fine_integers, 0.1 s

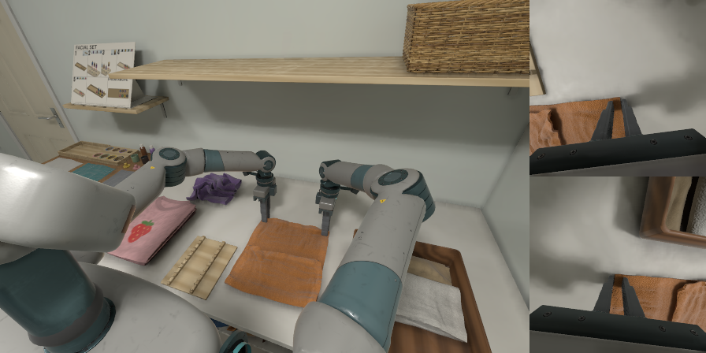R 724 -182 814, -10 0 -99, -99 0 10, 20. L 724 67 814, -10 0 -99, 99 0 -10, 19. Base. Camera 5 -261 1533, 77 34 -54, 36 -93 -7
72402,-18219,81426,21705,-21708,-1164,1960,72351,6664,81421,-21661,-21670,1074,1858,0,0,0

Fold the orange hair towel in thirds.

72118,-18242,81114,21692,-21698,-1166,1159,72102,6724,81213,-21661,-21648,1102,1160,-15,-5,2
